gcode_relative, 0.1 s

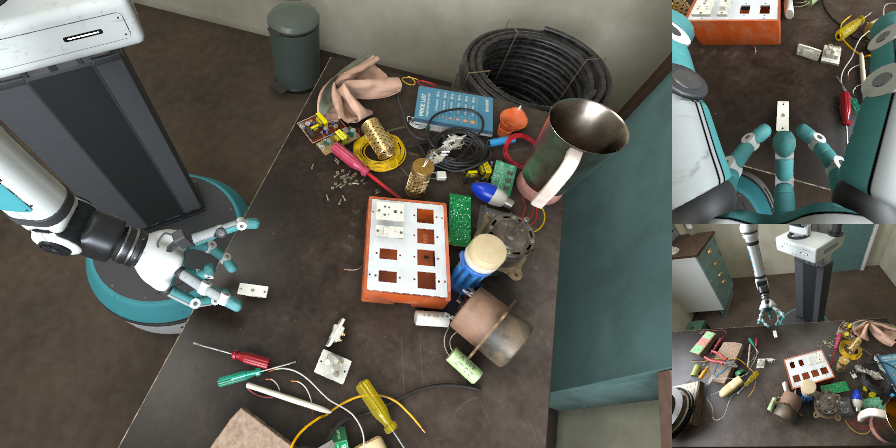R 522 188 75, 41 67 -62, 24 -73 -64, 94, tips 0 -118 127, 111 -37 129, 14 20 147, 13 -17 97, -24 -8 147. Camera 821 240 723, -43 23 -87, 43 90 2

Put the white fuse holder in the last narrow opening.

G91 G1 X0.2 Y1.4 Z-3.4 A0.0 B0.0 C0.0 S93.3
M100 (ring) 0.0 0.0 -1.3
